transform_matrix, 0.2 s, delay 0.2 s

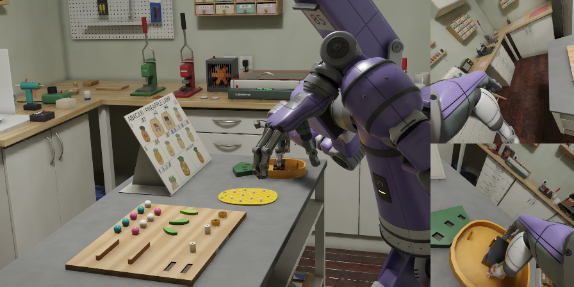R -52 -731 904, 0 0 -100, -52 -85 0, 38, tips 15 11 124, 15 84 125, 6 44 63, -11 42 56. L 427 234 1220, 0 0 -100, -100 0 0, 96, tips 15 12 123, 21 -106 124, 4 -106 125, -13 -107 122. Base. Camera 954 1235 1569, -35 -90 -26, -93 37 -4
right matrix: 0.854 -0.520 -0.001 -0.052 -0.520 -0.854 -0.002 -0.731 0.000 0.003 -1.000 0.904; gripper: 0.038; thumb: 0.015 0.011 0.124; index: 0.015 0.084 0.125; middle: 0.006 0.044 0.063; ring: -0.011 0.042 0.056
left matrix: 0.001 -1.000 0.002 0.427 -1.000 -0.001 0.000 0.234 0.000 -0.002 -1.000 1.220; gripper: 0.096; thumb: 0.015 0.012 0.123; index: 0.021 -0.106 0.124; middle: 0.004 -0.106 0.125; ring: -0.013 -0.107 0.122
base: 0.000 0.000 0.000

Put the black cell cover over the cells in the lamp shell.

right matrix: 0.859 -0.512 0.004 -0.050 -0.512 -0.859 -0.019 -0.731 0.013 0.014 -1.000 0.896; gripper: 0.023; thumb: 0.016 0.022 0.124; index: 0.016 0.074 0.125; middle: 0.006 0.045 0.063; ring: -0.011 0.043 0.056
left matrix: 0.001 -1.000 0.002 0.426 -1.000 -0.001 0.000 0.234 0.000 -0.002 -1.000 1.220
